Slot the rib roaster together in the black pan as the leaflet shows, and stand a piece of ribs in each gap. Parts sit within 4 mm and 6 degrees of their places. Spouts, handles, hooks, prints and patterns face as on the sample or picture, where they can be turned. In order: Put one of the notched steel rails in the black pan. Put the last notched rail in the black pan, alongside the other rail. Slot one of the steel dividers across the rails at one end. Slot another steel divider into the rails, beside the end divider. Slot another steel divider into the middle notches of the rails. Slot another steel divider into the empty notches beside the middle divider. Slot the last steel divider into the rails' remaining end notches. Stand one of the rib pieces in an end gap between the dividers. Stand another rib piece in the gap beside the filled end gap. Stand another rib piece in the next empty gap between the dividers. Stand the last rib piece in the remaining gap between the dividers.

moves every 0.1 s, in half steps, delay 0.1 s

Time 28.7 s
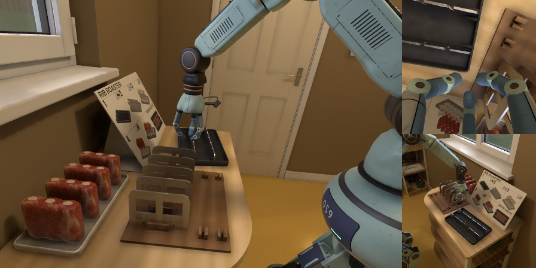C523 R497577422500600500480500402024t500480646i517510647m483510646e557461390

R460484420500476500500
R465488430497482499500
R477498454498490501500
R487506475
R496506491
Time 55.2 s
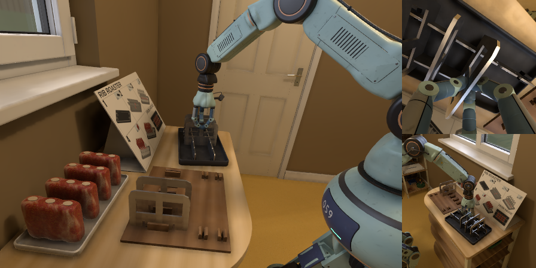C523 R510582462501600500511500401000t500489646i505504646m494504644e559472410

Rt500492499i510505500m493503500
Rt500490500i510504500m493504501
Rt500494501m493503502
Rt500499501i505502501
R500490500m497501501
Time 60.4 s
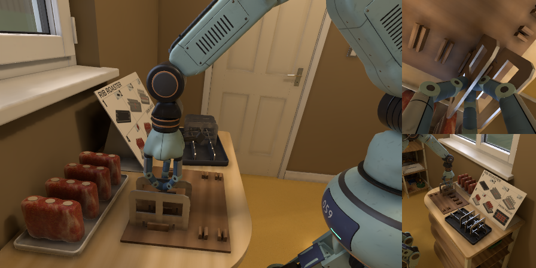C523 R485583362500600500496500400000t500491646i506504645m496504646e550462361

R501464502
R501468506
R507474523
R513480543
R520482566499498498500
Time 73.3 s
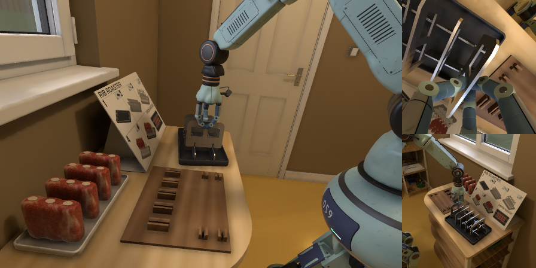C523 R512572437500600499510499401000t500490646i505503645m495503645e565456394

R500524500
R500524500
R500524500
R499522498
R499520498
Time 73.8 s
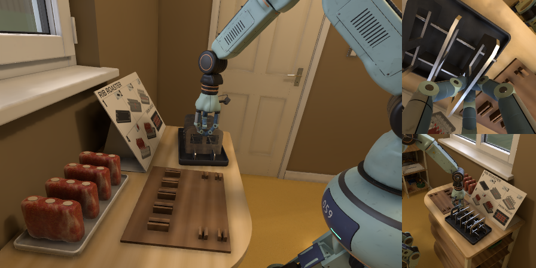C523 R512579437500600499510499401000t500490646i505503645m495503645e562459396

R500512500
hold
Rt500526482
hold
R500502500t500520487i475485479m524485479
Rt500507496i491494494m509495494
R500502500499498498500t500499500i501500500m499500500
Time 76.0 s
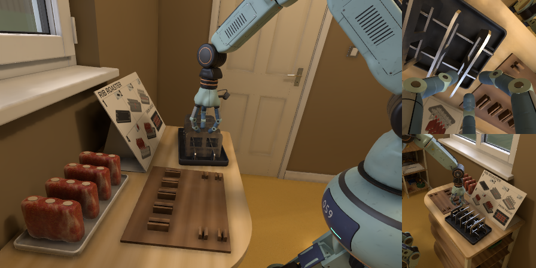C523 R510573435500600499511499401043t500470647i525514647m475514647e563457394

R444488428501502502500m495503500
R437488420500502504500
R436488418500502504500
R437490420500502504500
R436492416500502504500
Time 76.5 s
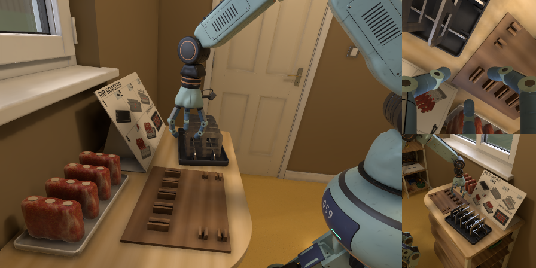C523 R494570414498600500509501400060t500462647i533519647m467519647e559457385

R436492416498504505500
R436492418499504507500
R437492420499506512500
R440494420499508516500
R450498431499510521500
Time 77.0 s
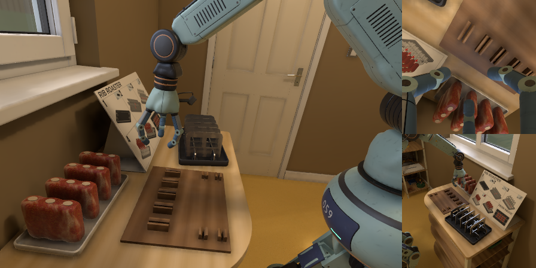C523 R476568392491600501504501400060t500462647i533519647m467519647e553460375

R455500442501512524500
R450504436499512521500
R441506422500508513500
R436508416500504509500
R436508416
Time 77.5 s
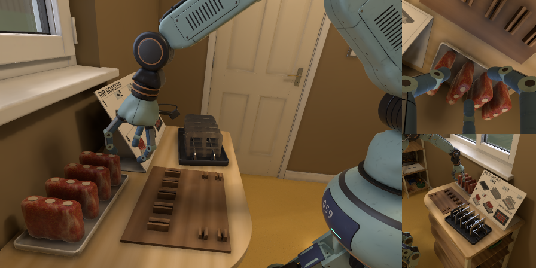C523 R460569372475597503495502400060t500462647i533519647m467519647e550462366

R436508418500502504500
R437510420500502504500
R436510418498502505500
R437510420498502505500
R440512425500502504500
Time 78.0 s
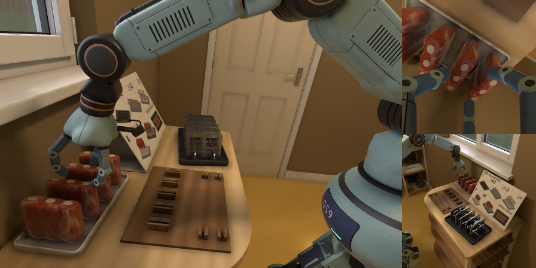C523 R442571350472596503493501400060t500462647i533519647m467519647e540476355

R448512437
R464512455
R482512478
R494508492
hold
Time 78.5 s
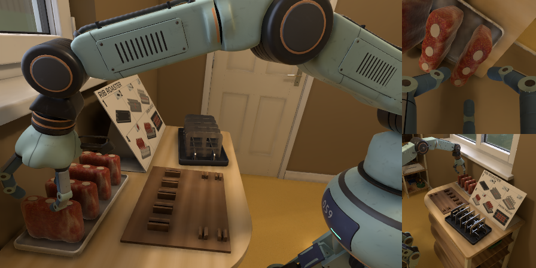C523 R432574337471596504492502400060t500462647i533519647m467519647e533493347

hold
R496512500
R493526499
R496536500
R498536501
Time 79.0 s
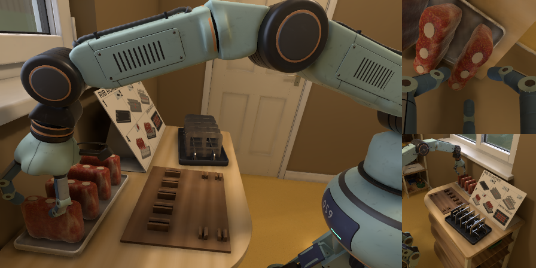C523 R431578337471596504492501400060t500462647i533519647m467519647e532496347

R500534500
R500528500
R500518500
hold
hold
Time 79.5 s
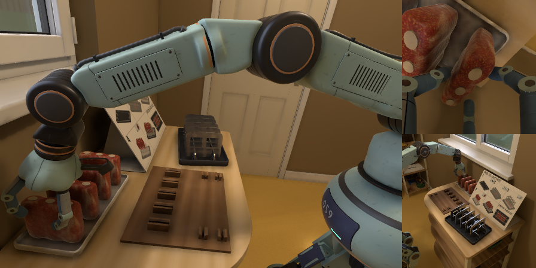C523 R431586337471596504492501400060t500462647i533519647m467519647e531500347

Rt500506500i495497500m505497500
Rt500504500i498499500m502499500
Rt500505499i494496499m506496499
Rt500508497i489494496m511494496
Rt500513495i483490493m517490493
Ri486492495
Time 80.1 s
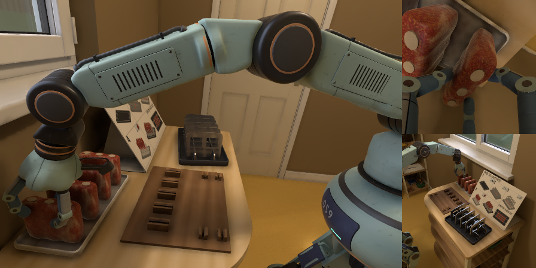C523 R431585337471596504492501400049t500467646i527516646m473516646e531500347

Rt500516495i489491496m511491496
Rt500517495i495491498m506491498
R500496500m504491498
R500482500t500516495i497490498m503490498
R500464500
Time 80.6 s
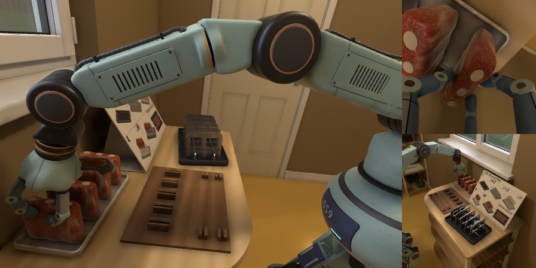C523 R431585337471596504492501400036t500469646i518514644m482514644e531500347

R504436500t500515495i497489497m503488497
R510414502
R521402507500498500500i497489497m501488497
R533404517
R546414538500496500500
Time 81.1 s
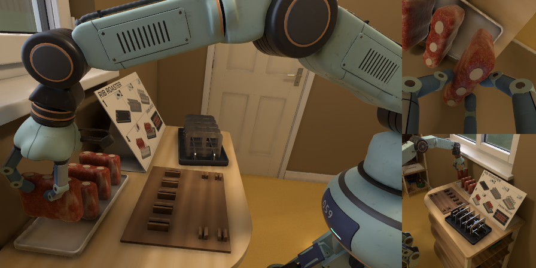C523 R433568337470595503493501400036t500468647i519513644m482513644e535488348

R554434554i499489497
R557452570501496497500i492493496m509493496
R556468580501496497500
R553480588
R551486593500498500500m506491496
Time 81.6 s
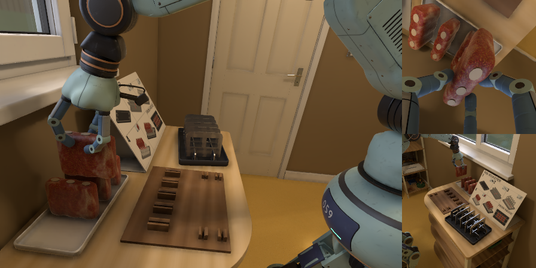C523 R447552353470595502496501400034t500468647i517513644m483514644e548464356

R548490592
R548492592501498497500
R547496595501496497500i495492496m504490496
R546500596
R543500595502496499500
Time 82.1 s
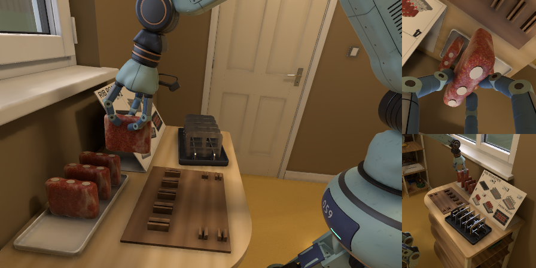C523 R461550379471596501499501400033t500468647i516513643m484514643e558454367

R544500597502494499500m504489497
R545502594499492498500
R542500593499492498500
R544500597502494499500
R546498596i497491497m504488496
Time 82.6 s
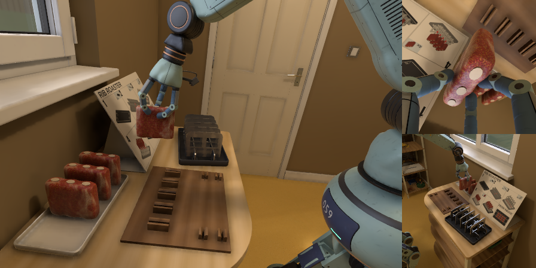C523 R473551405471596499505500400033t500468647i516513643m484513644e563451378

R546500596502498499500
R546500596
R542500593
R542500593
R546502596500498500500
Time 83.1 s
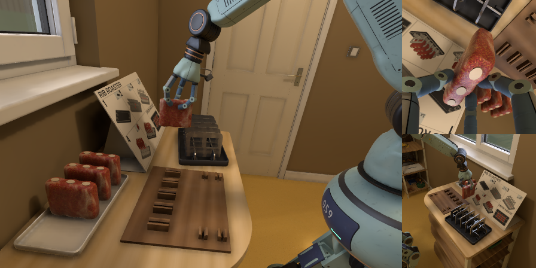C523 R486551431471596499507501400033t500468647i516513643m484513644e567451388

R546502596
R544500597
R544500597502500499500
R544502592i498491498m503488496
R543504590
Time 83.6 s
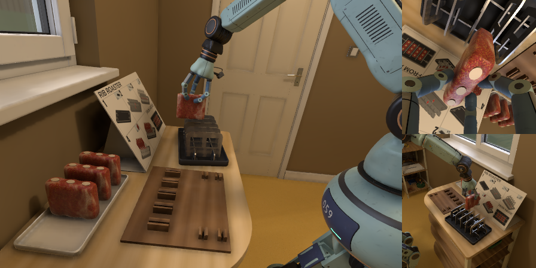C523 R498552457471596498508500400033t500468647i516513643m484513644e570455401

R540504585
R535506574502498499500
R523508551
R512508528
R505502511
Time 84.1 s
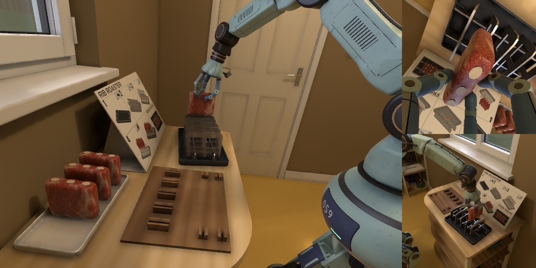C523 R508554478472596498509501400033t500467647i516512644m484513643e572462413

hold
Ri499492497m502488496
R500498500
R500500500
R497508499502502499500
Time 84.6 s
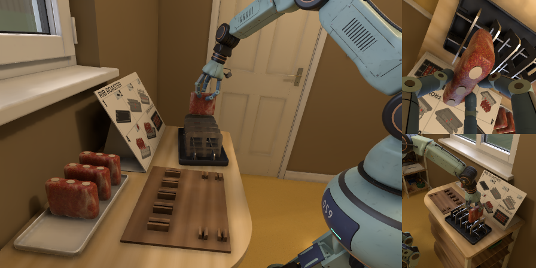C523 R509554480472596498509501400033t500467647i516512643m483512643e572463414

R496518496
R496532497
R499542498i500492499m501487497
R500548500
R500548500
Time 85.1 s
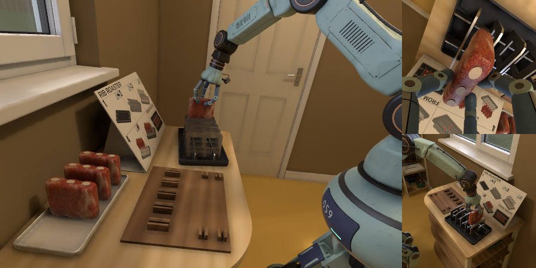C523 R508562479472596499508501400033t500467647i516512643m483512643e570465415

R502540499
R502532499
R500524500
R500518500
hold
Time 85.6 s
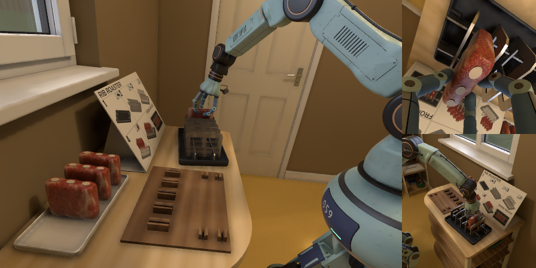C523 R508573479472596499508501400034t500467647i516512643m483512643e568470418

hold
Ri501491499
hold
R500504500t500513496i501494499m503495498
R500502500t500504499i500498500m500497500
Rt500499500i501501500m499500500
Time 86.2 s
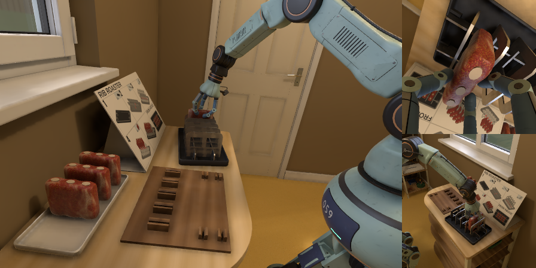C523 R508574479472596500508502400034t500467647i516512643m483513643e568470418

Rt500498500i502501500m497500500
Rm498500500
hold
R500498500
R500484500m499499500
R500468500i501499500
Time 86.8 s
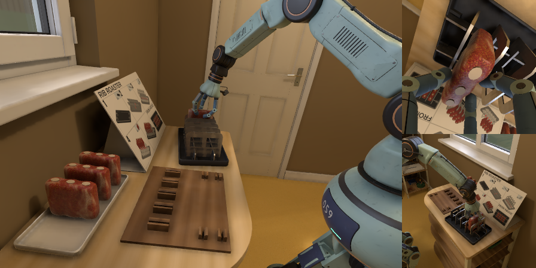C523 R508573479472596499508502400039t500464647i518514644m481514644e568470418

R500460500m499499500
R499462498t500496500i508503501m492504501
R491474487t500497500i511505502m490505502
R481488471t500498500i511505502m489505502
R468496449i508503502m492503502
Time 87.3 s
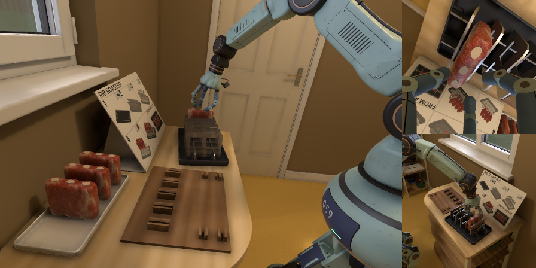C523 R507565477472596499508502400051t500461647i526517645m474517645e570466415

R457500428500502500500
R450502413i503501501
R449502411
R447506408
R446506411500502500500
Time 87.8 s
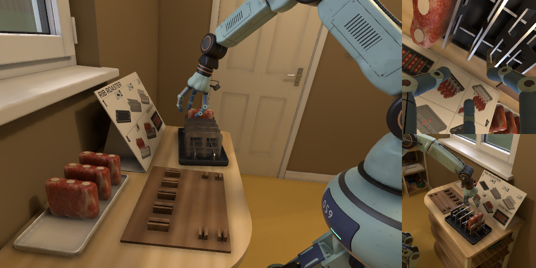C523 R494565456472596500507502400059t500462647i532519647m468519646e565461404

R446506411m499500500
R448506410500502500500
R449506411
R448506410500502500500
R446508411501504502500
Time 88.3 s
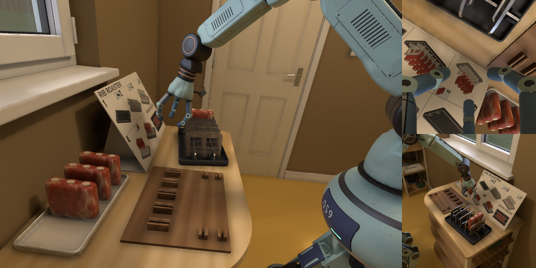C523 R479567431472596501505503400060t500462647i532519647m467519646e559460393

R448508414501504502500
R458506429500508500500
R466502441502512499500
R461502432503510501500
R453504419503506501500
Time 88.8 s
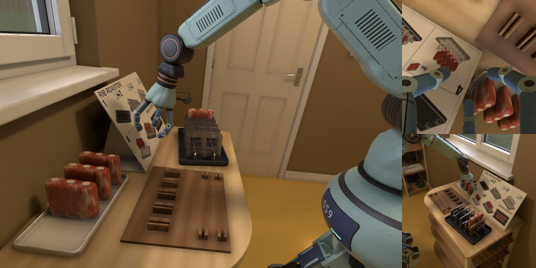C523 R467568411473596505497504400060t500462647i532519647m467519646e553462382

R447506412500504500500
R446508411
R446506411500502500500
R447506408
R449506411501502502500
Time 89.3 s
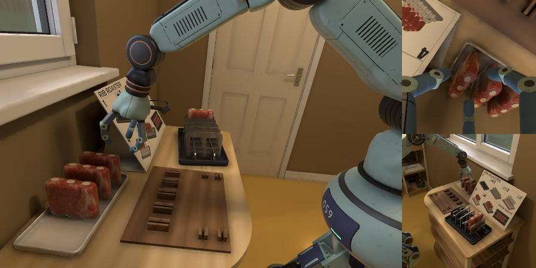C523 R452570387473596507494505400060t500462647i532519647m467519646e545469371

R445508409
R445508409
R450508413
R454510422500502500500
R460510433
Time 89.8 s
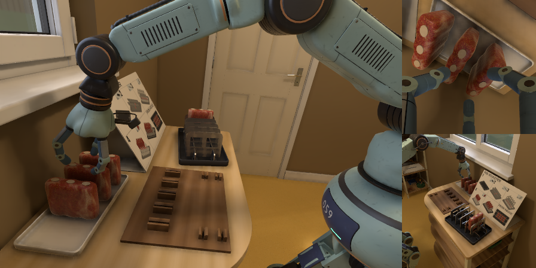C523 R437572362473596507493506400060t500462647i532519647m467519646e537482360

R472512454
R485512474
hold
R499502498
hold
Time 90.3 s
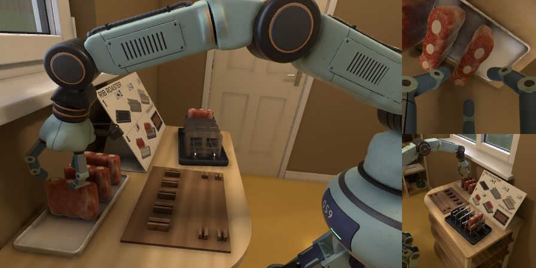C523 R432574353473596508492506400060t500462647i532519647m467519646e533493354

hold
R498512501499500503500
R498526501
R500536500
R500538500
R500536500
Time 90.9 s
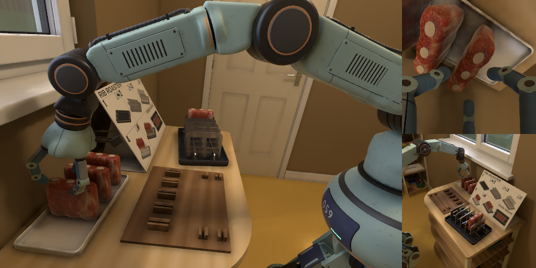C523 R432579353472596507492505400060t500462647i532519647m467519646e532494354

R500530500
R500516500
R500506500
hold
Rt500507500i495497500m505497500
Rt500502500i498499500m502499500
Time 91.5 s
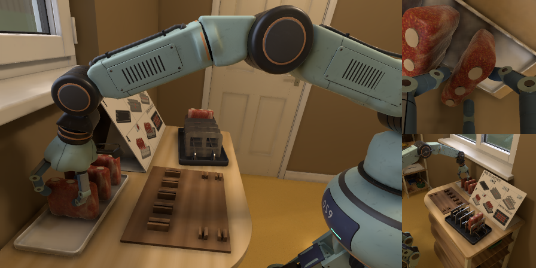C523 R432586353472596507492505400060t500462647i532519647m467519646e531498354

Rt500507498i492495498m508496498
Rt500510497i487492496m513493496
Rt500514495i483490493m517491494
Rt500513496i487491495m512492495
Rt500517495i490491496m510491496
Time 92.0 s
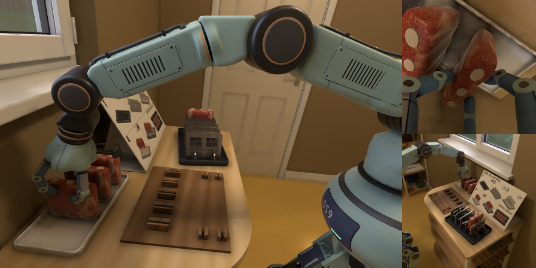C523 R432586353472596507492505400041t500467646i521515644m478515644e531498354

Rt500516495i491491496m509492496
R500496500
R500484500t500515495
R500464500
R505438502
